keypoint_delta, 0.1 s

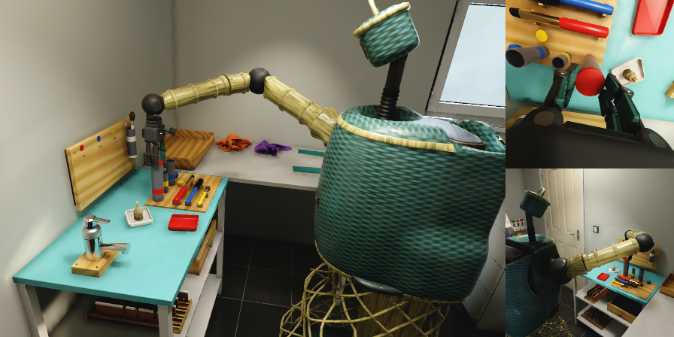R -371 528 1229, 0 100 -1, -22 -1 -97, 46. Base. Camera 731, 3 40 91, 100 -7 0

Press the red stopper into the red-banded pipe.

R501501499471498493527500512 B500500500
